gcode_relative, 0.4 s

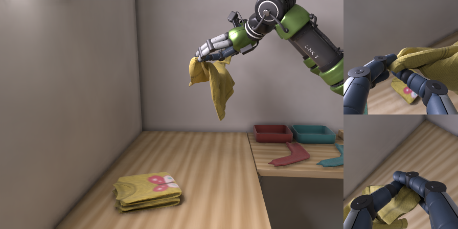R 628 -171 421, 72 -4 -69, -39 -85 -36, 0, tips 0 -1 144, 12 -2 145, -12 7 147. L 627 176 422, 90 -4 -43, -24 -88 -41, 0, tips 0 -5 142, 12 -13 151, -12 -24 144. Base. Camera 443 1049 467, 31 -93 -23, -95 -31 -3

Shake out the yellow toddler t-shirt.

T1 G91 G1 X8.8 Y-0.5 Z89.4 A0.0 B0.0 C0.0 S0.3
T2 G91 G1 X8.8 Y-0.5 Z89.4 A0.0 B0.0 C0.0 S0.6
